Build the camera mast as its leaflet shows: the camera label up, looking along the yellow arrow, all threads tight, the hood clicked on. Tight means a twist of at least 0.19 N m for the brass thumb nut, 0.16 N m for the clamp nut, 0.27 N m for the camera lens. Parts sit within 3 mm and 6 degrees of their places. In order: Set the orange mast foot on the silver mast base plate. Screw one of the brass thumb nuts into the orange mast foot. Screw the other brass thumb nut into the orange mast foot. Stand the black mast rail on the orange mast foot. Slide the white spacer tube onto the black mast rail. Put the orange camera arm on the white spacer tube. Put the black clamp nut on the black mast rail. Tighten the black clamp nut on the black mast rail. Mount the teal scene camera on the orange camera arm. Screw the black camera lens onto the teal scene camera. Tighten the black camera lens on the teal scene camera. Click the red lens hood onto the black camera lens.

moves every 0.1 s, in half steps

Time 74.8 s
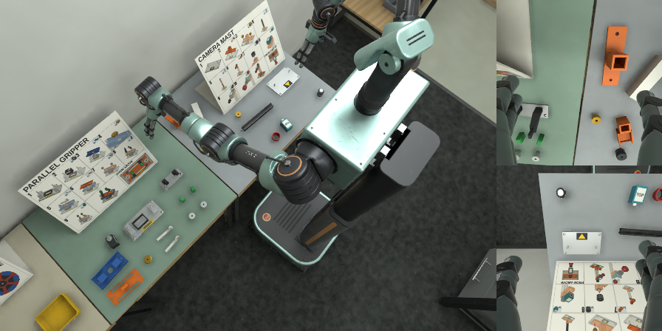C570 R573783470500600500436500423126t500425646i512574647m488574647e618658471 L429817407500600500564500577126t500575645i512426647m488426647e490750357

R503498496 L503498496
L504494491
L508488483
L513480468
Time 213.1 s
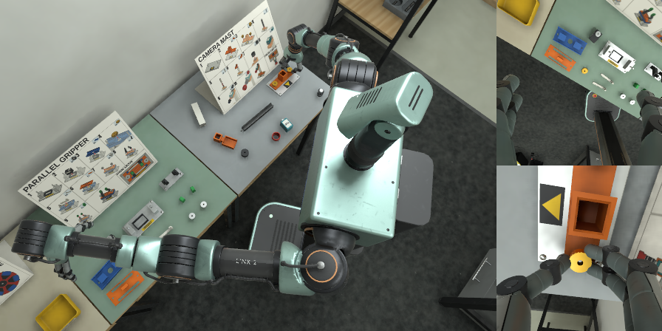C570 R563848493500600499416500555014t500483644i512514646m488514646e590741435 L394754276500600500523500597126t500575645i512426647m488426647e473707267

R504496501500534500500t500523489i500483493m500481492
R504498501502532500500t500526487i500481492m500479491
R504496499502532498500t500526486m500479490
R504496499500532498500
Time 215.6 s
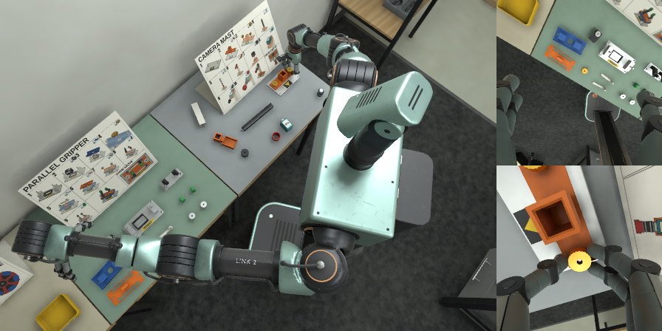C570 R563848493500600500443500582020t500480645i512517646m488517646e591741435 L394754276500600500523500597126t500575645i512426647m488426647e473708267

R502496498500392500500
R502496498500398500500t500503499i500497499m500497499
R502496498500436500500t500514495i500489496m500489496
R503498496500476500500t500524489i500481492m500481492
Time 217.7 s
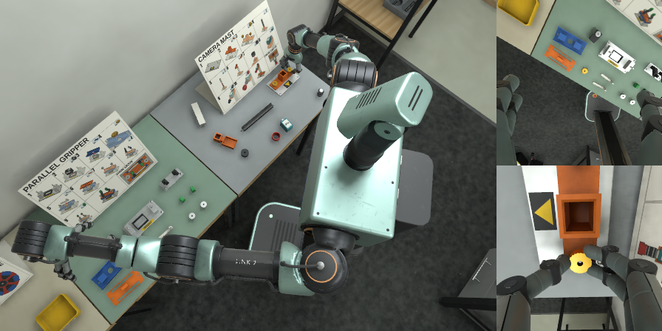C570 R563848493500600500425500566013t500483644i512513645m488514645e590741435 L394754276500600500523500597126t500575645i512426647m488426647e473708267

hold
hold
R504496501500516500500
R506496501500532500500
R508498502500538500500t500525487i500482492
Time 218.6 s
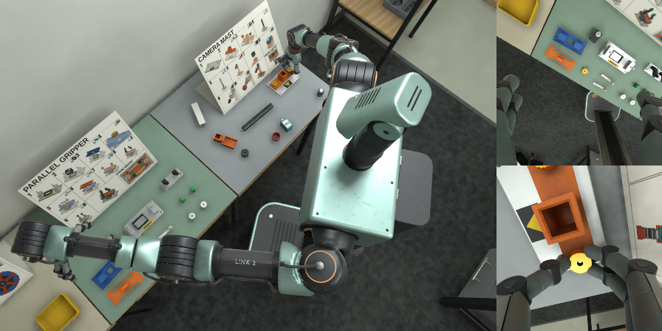C570 R563848493500600499446500584014t500483644i512513645m488515645e590741435 L394754275500600500523500597126t500575645i512426647m488426647e473708267

hold
hold
R502498498500500500500
hold
hold
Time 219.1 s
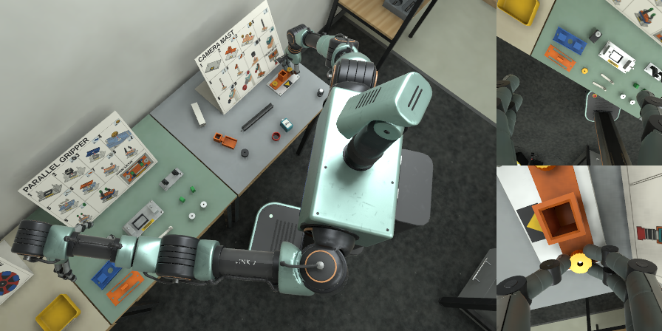C570 R563848493499600499445500583013t500483644i512512645m488515645e590741435 L394754276500600500523500597126t500575645i512426647m488426647e473708267

hold
R502498498500500500500
hold
hold
hold
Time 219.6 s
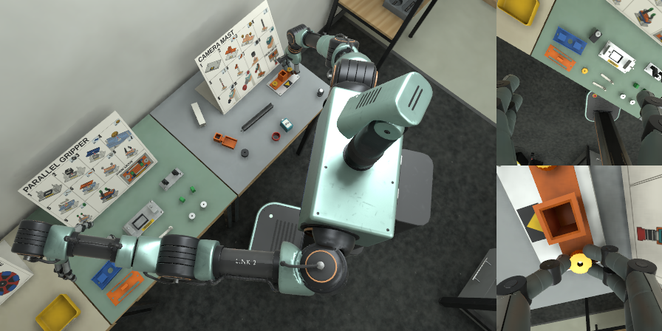C570 R563848493499600499444500583013t500483644i512512645m488515645e590742435 L394754276500600500523500597126t500575645i512426647m488426647e473708267

R502498498500500500500
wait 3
Rt500521490i500487494m500483493
Rt500508497i500495498m500493498
Rt500499500i500501500m500501500
Rt500498500i500502500m500502500
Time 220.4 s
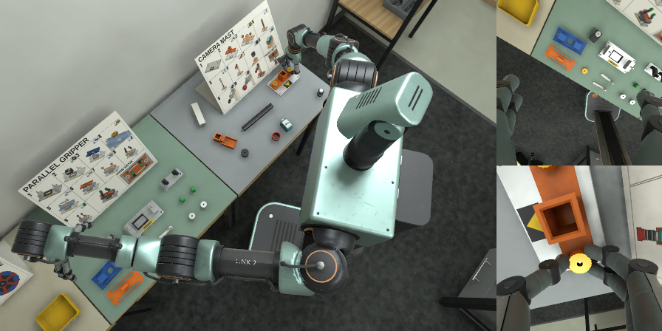C570 R563848493499600499444500583017t500481644i512514646m488516646e590741435 L394754276500600500523500597126t500575645i512426647m488426647e473707267

Rt500498500i500502500m500502500
hold
Rm500501500
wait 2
R504480499500506500500
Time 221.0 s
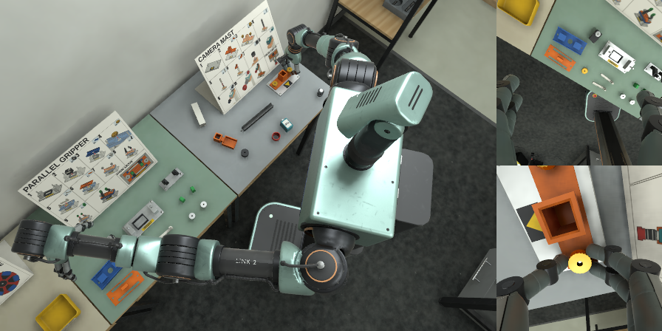C570 R563848493499600499445500583020t500480644i512516646m488518646e590742435 L394754276500600500523500597126t500575645i512426647m488426647e473708267

R506462501t500497500i500504500m500504500
R503446495502502500500t500495500i500509500m500505500
R492436478t500496501i500508501m500505501
R473444451500498500500
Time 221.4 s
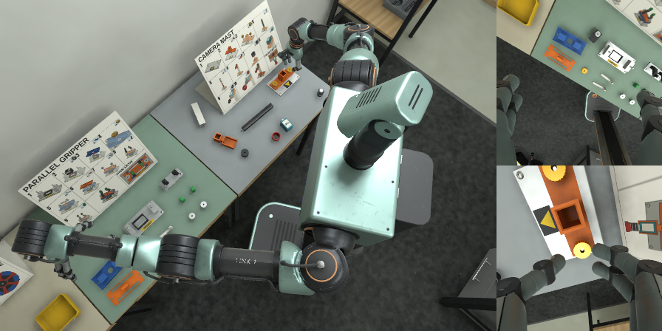C570 R562836491500600500446500584030t500476645i512523646m488523646e601732440 L394754276500600500523500597126t500575645i512426647m488426647e473708267

R455458431498494500500t500499501m500502501
R444468417498492500500
R441476412498492500500m500501500
R442484414500494500500
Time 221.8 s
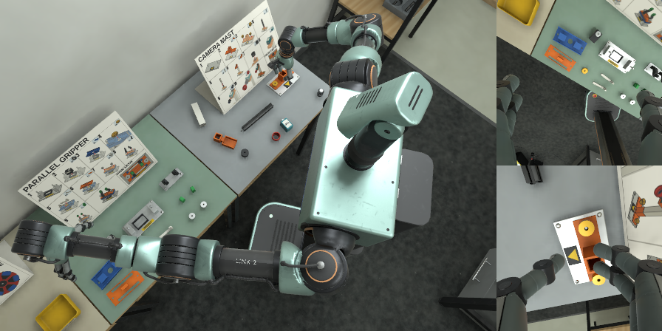C570 R550830473501600500442500581032t500475645i512524646m488524647e606724442 L394754276500600500523500597126t500575645i512426647m488426647e473707267

R444488415500494502500
R443492412500492502500
R442498414500492500500
R441502412500492500500
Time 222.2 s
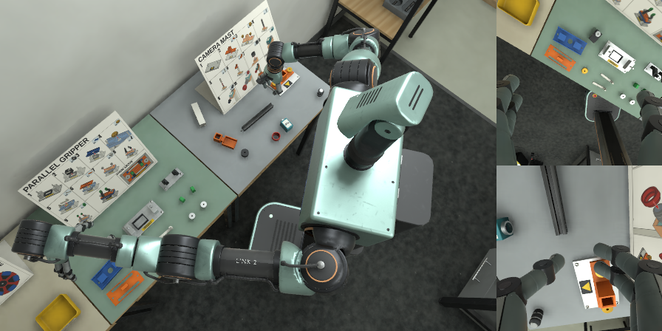C570 R537830454500600500437500578032t500475645i512524646m488524647e606733437 L394754276500600500523500597126t500575645i512426647m488426647e473708267

R441506412500492500500
R441512412500494500500
R444518417500494502500
R457524434500494502500
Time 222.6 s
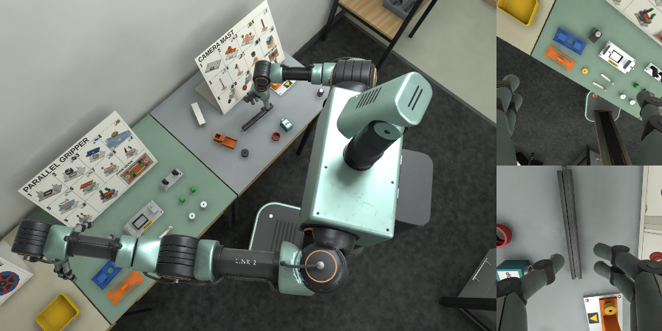C570 R525833436500600500433500575032t500475645i512524646m488524647e601751421 L394754276500600500523500597126t500575645i512426647m488426647e473707267

R473528455500496500500
R487526475
R498518491
R502510498
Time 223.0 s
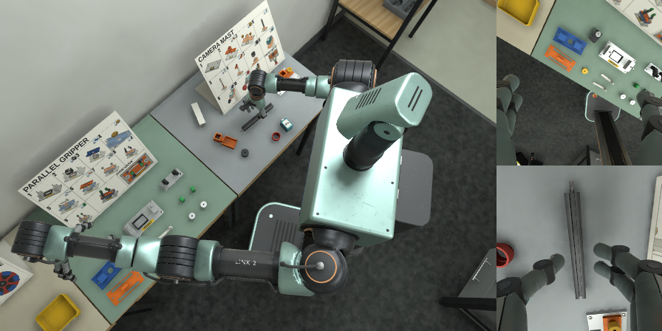C570 R522839431500600500433500574032t500475645i512524646m488524647e596758413 L394754275500600500523500597126t500575645i512426647m488426647e473708267

hold
hold
hold
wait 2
R502498500
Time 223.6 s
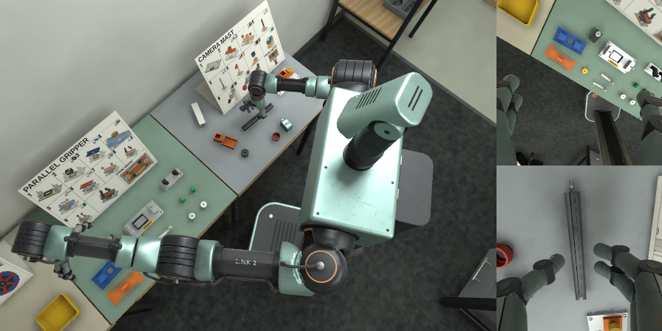C570 R522839431500600500433500574032t500475645i512524646m488524647e596758413 L394754275500600500523500597126t500575645i512426647m488426647e473708267

R504498503
hold
hold
hold
R503508496500498500500
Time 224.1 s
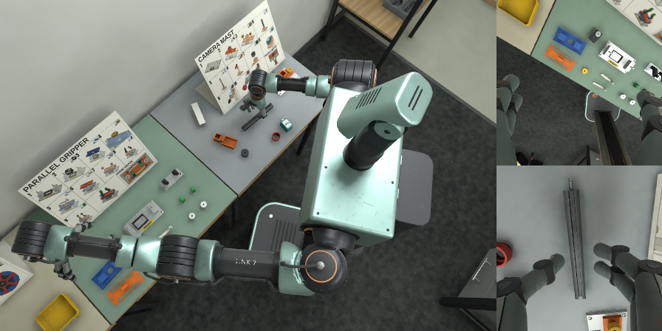C570 R522839432500600500433500574032t500475645i512524646m488524647e597758413 L394754276500600500523500597126t500575645i512426647m488426647e473708267

R503520495
R505532495500498500500
R505540495
R503540496
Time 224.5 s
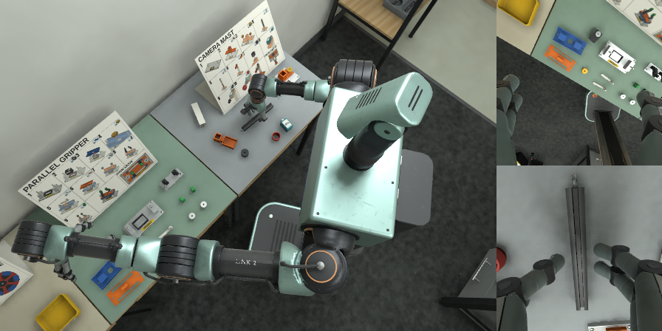C570 R523846431500600499431501573032t500475645i512524646m488524647e595760409 L394754275500600500523500597126t500575645i512426647m488426647e473708267

R502532498
R502520498
R502512498
hold
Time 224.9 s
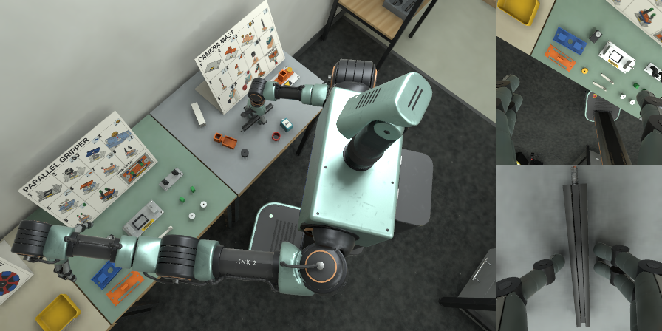C570 R523852431500600500431500573032t500475645i512524646m488524647e592762407 L394754275500600500523500597126t500575645i512426647m488426647e473708267

hold
Rt500504500i500496500m500495500
Rt500505500i500495500
Rt500505500m500495500
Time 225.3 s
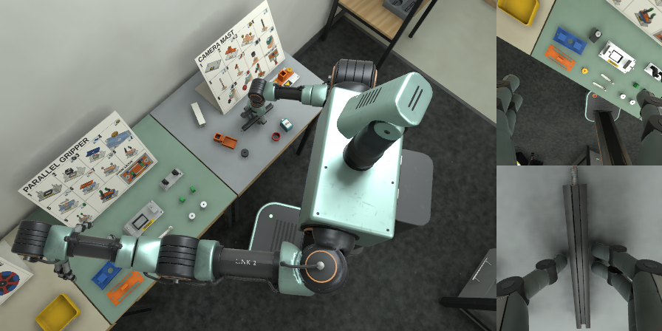C570 R523852430500600500431500573025t500479645i512521647m488520647e592762407 L394754275500600500523500597126t500575645i512426647m488426647e473708267

Rt500505500i500495500m500494500
Rt500505500i500495500m500495500
Rt500505500i500495500m500494500
Rt500500499i500495500m500499500
Rt500510496i500493497m500491497
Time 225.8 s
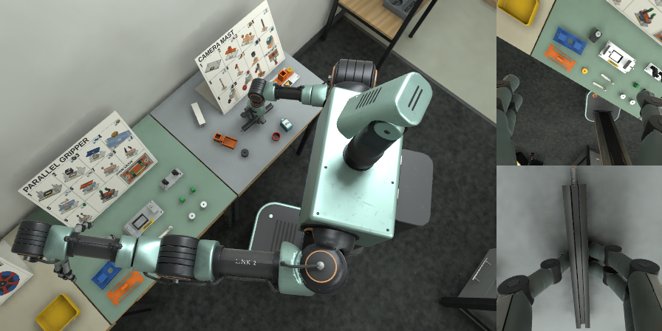C570 R523852431500600500431500573017t500482646i512516647m488517647e592762407 L394754275500600500523500597126t500575645i512426647m488426647e473708267

Rt500521490i500485493m500483492
Rt500529484i500479490m500477489
Rt500528485
hold
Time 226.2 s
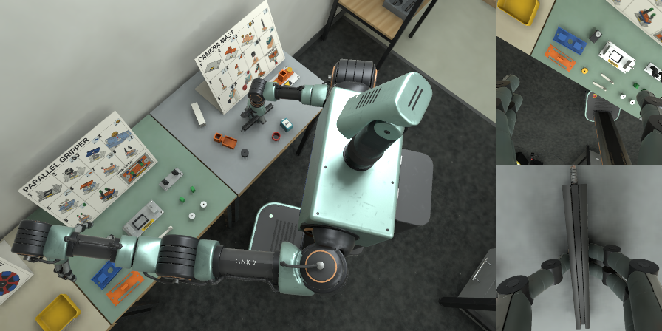C570 R523852431500600500431500573014t500484644i512515646m488515646e592762407 L394754276500600500523500597126t500575645i512426647m488426647e473708267

hold
R500480500
R500462500
R498440510503498507500
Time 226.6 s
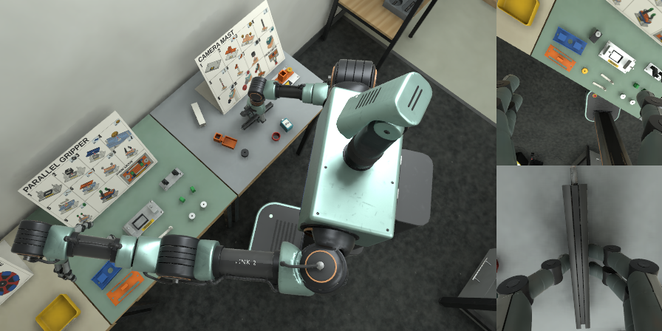C570 R523848431500600500431500573014t500484644i512515646m488515646e594761408 L394754275500600500523500597126t500575645i512426647m488426647e473708267

R495424522506500518500
R487420542509502533500
R478426557509506545500
R470430565505512554500
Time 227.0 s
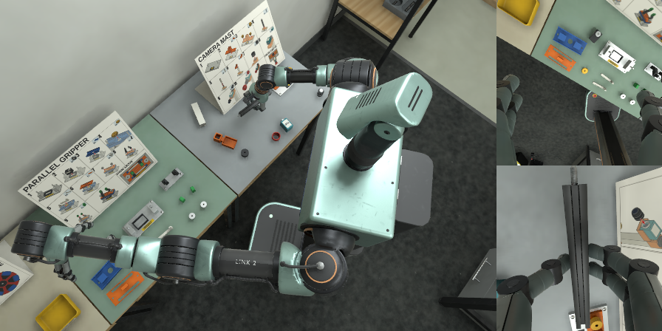C570 R519831440477597506435480573014t500484644i512515646m488515646e606748423 L394754275500600500523500597126t500575645i512426647m488426647e473708267

R467436569498518557500
R466440573490526559500
R471450571486530558500
R486460567493526554500
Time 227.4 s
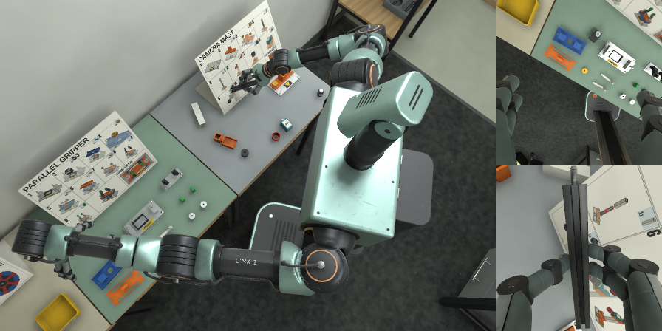C570 R510819455440580508463463585014t500484644i512515646m488515646e610728438 L394754276500600500523500597126t500575645i512426647m488426647e473707267

R503470556501518545500
R512476548502514541500
R532478552503518544500
R555478559502526547500
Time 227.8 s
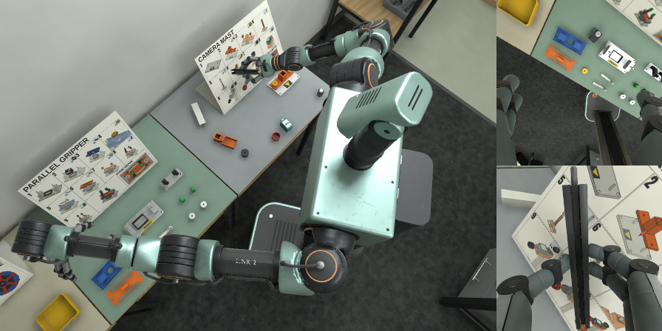C570 R512813467419556517488455588014t500484644i512515646m488515646e614725438 L394754276500600500523500597126t500575645i512426647m488426647e473708267

R576480557496536550500
R591484544483542552500
R600488531479544549500
R604490522480546547500
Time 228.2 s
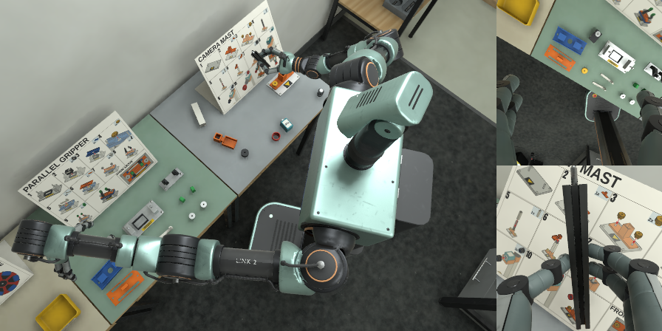C570 R530809479412528539530467590014t500484644i512515646m488515646e621729430 L394754276500600500523500597126t500575645i512426647m488426647e473707267

R603494514483548550500
R599498507488546549500
R583506503489540541500
R557516500494530529500
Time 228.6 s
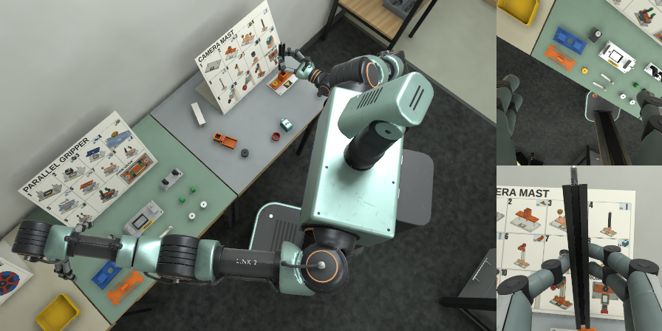C570 R552809483424505565565494576014t500484644i512515646m488515646e627737417 L394754275500600500523500597126t500575645i512426647m488426647e473707267

R529520498498518518500
R509516498
R502508498500502502500
hold
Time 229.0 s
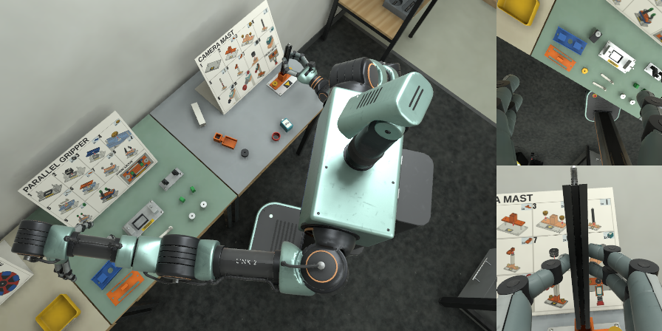C570 R556813483430500571571501570014t500484644i512515646m488515646e624744412 L394754276500600500523500597126t500575645i512426647m488426647e473707267

hold
R502498498
R502502498
R502506500500502498500
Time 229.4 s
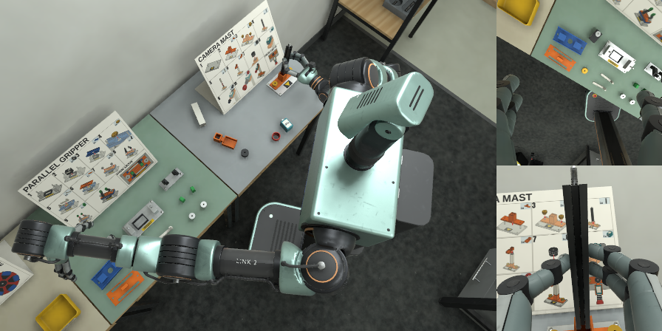C570 R556813483430500571571501570014t500484644i512515646m488515646e624744412 L394754276500600500523500597126t500575645i512426647m488426647e473707267

R500506500
R500508498
R502508498
R502508498
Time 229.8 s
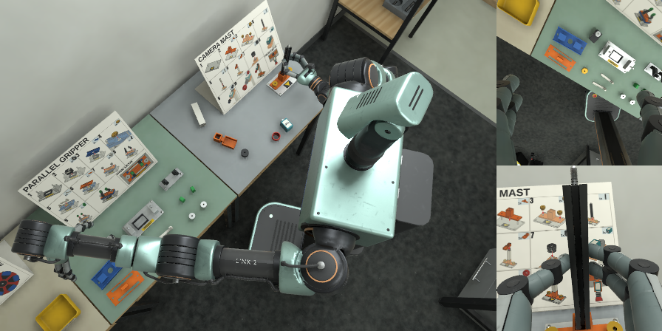C570 R556815483431501572572500569014t500484644i512515646m488515646e623746411 L394754276500600500523500597126t500575645i512426647m488426647e473707267

R502508498
R502508498
R502506498
hold
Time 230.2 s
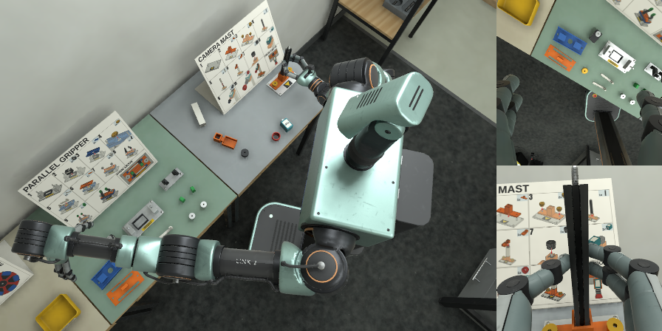C570 R556817483431501572572500569014t500484644i512515646m488515646e621748410 L394754276500600500523500597126t500575645i512426647m488426647e473707267

hold
hold
R502506498t500526487i500479490
R502516498
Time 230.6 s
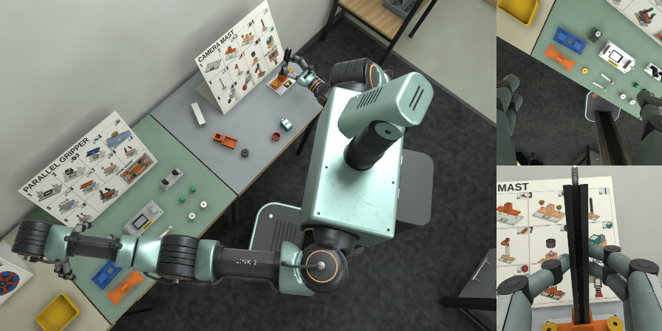C570 R556819483430500572572500570014t500484644i512515646m488515646e620748410 L394754276500600500523500597126t500575645i512426647m488426647e473707267

R502524498
R500528498
R500524498
R502516498
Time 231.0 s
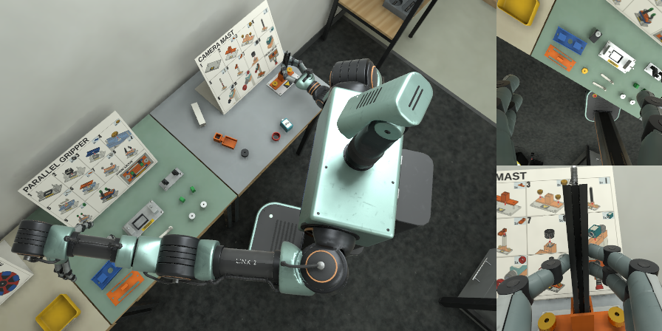C570 R556825483430500572572500570014t500484644i512515646m488515646e614753408 L394754276500600500523500597126t500575645i512426647m488426647e473707267

R502510498
R502506498
hold
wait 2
Rt500514495i500489496m500488496
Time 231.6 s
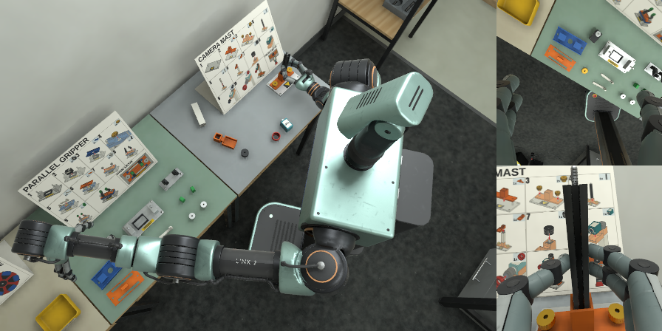C570 R556826483430501572572500570014t500484644i512515646m488515646e611755407 L394754276500600500523500597126t500575645i512426647m488426647e473707267

Rt500501500i500499500m500499500
Rt500499500i500501500m500501500
Rt500498500i500503500m500503500
Rt500497499i500504499m500504499
Rt500495500i500505500m500506500
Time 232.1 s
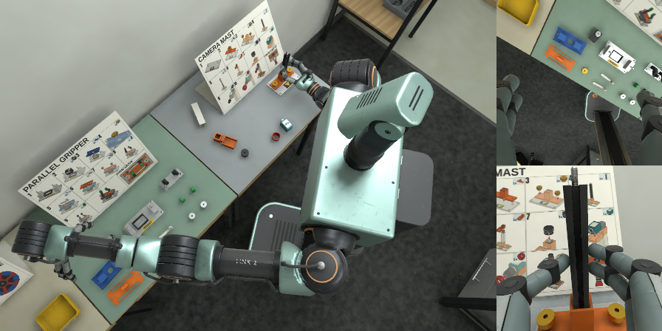C570 R556826483431501572572500569020t500481645i512518646m488518647e611755407 L394754276500600500523500597126t500575645i512426647m488426647e473707267

Rt500495500m500505500
hold
Ri500502500
hold
Ri500501500
hold
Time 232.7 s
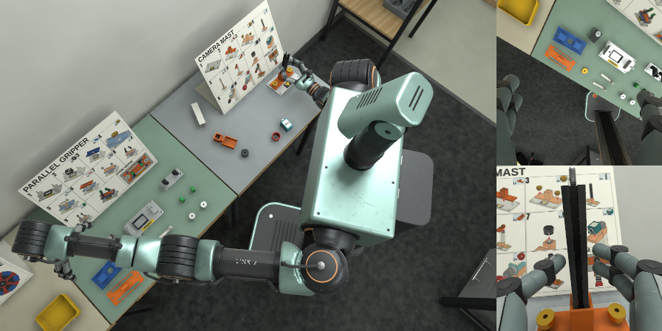C570 R556826483431501572572500569030t500476645i512523646m488523647e612755407 L394754276500600500523500597126t500575645i512426647m488426647e473707267

hold
R513498486
R526498473
R540498457
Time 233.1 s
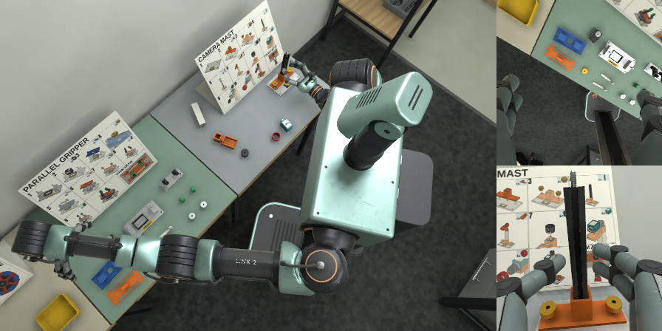C570 R560826479431501572572500569030t500476645i512523646m488523647e614754406 L394754276500600500523500597126t500575645i512426647m488426647e473707267

R550498445498498500500t500495500i500505500m500505500
R550494445493488492500t500494500i500506500m500506500
R539492451485476483500
R520490461477464473500
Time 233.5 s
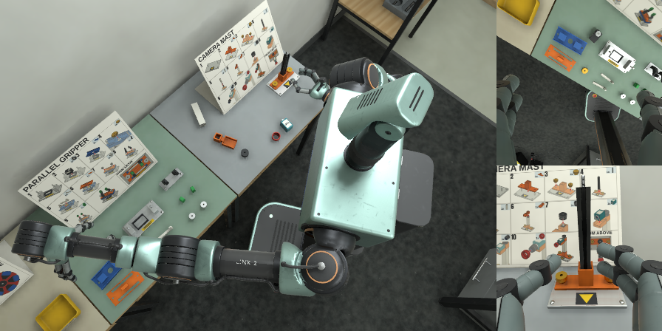C570 R569825468423514562563500578040t500471645i512528646m488528647e627746404 L394754275500600500523500597126t500575645i512426647m488426647e473707267

R500488469473454464500
R478488477474450458500
R459490479477448456500
R436494474481448455500
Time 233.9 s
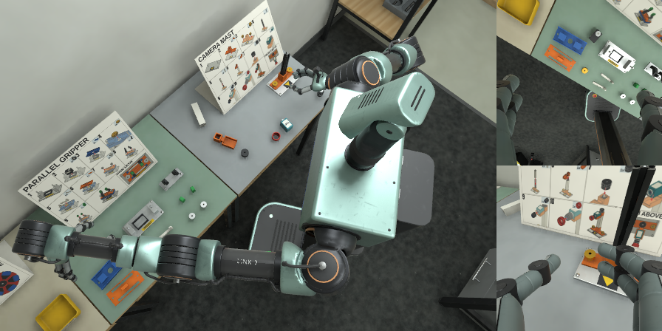C570 R562824462416549525529501596041t500470645i512528646m488529647e633725422 L394754276500600500523500597126t500575645i512426647m488426647e472707267

R425498466486456458500
R438508444486468460500
R459520422485480462500
R481520416487490465500
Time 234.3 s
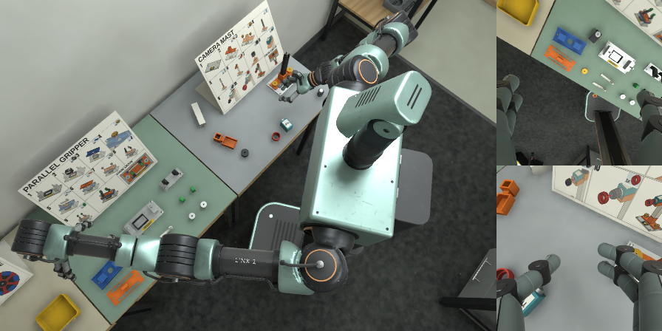C570 R550829448432573502510506599041t500470645i512528646m488529647e625715435 L394754276500600500523500597126t500575645i512426647m488426647e473707267

R493516419489494467500
R494510431491494474500
R488502459495496483500
R485494485500498490500
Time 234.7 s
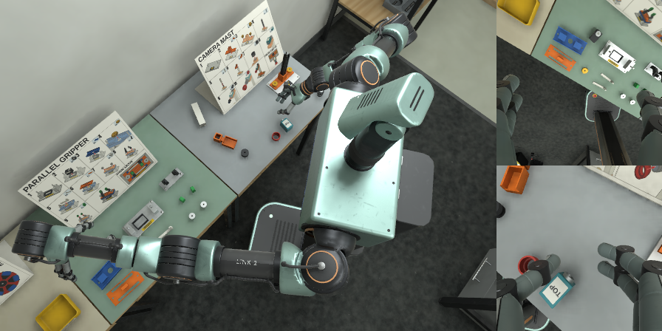C570 R548831436445584496508509599041t500470645i512528646m488529647e624716436 L394754275500600500523500597126t500575645i512426647m488426647e473707267

R484492490502500492500
R484492488502500492500
R485492485501498494500
R487492485501498494500
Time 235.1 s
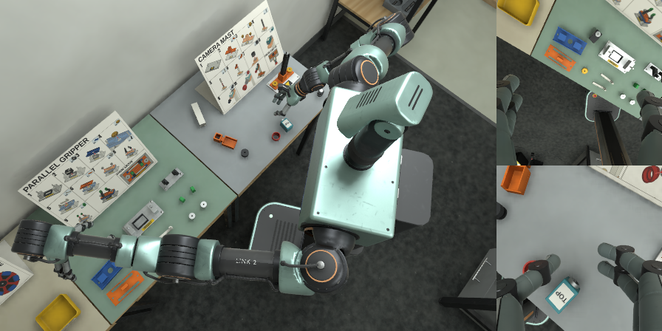C570 R545830434450587497507508599041t500470645i512528646m488529647e623716436 L394754276500600500523500597126t500575645i512426647m488426647e473707267

R467484493504500493500
R431470506509502494500
R410458520513504495500
R409452532517506495500
